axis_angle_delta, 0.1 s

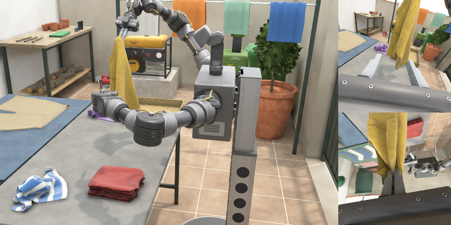R 539 -76 589, 15 72 -68, -99 10 -11, 3. L 523 201 391, 22 -96 -16, -97 -23 0, 59. Base. Camera -21 1690 923, 16 -92 -37, -98 -18 1

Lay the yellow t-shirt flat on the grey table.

right position: 0.0 -0.1 0.0; rotation: 0.72 -0.69 0.04 0.1; gripper: 0.0
left position: -0.3 0.1 -0.7; rotation: -0.96 -0.14 -0.23 4.9
base: 0.0 0.0 0.0
